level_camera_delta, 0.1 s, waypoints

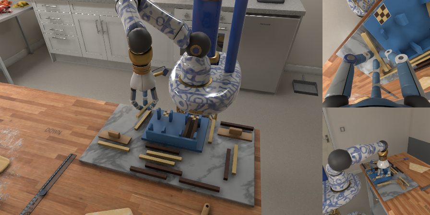R -74 531 674, 0 100 0, 2 0 -100, 15, tips 0 -15 146, 14 8 147, -14 8 146. Base. Camera 625, -2 63 78, 100 3 0

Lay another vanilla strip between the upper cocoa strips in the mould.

R547500478500493499486t500501499i497497498m502501500 B500500500
